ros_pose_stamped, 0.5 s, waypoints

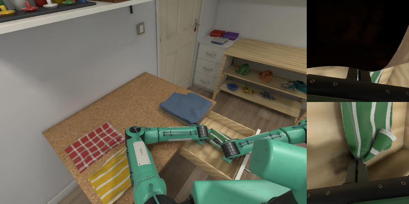R 461 -191 683, 34 -41 -85, 63 -57 52, 3. L 581 -59 682, 39 -33 -86, 65 -56 51, 4. Base. Camera -14 248 1555, 75 3 -66, 0 -100 -4
right_pose: {position: {x: 0.4614, y: -0.1912, z: 0.6831}, orientation: {x: 0.883, y: 0.381, z: 0.076, w: 0.264}}
right_gripper: {position: 0.0034}
left_pose: {position: {x: 0.5813, y: -0.0589, z: 0.6823}, orientation: {x: 0.876, y: 0.403, z: 0.112, w: 0.239}}
left_gripper: {position: 0.0039}
base: {forward: 0.0000, left: 0.0000, turn_left: 0.000}

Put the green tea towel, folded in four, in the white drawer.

right_pose: {position: {x: 0.4643, y: -0.1955, z: 0.6800}, orientation: {x: 0.883, y: 0.384, z: 0.073, w: 0.260}}
right_gripper: {position: 0.0135}
left_pose: {position: {x: 0.5856, y: -0.0618, z: 0.6828}, orientation: {x: 0.876, y: 0.403, z: 0.112, w: 0.238}}
left_gripper: {position: 0.0189}
base: {forward: -0.0001, left: 0.0000, turn_left: 0.000}
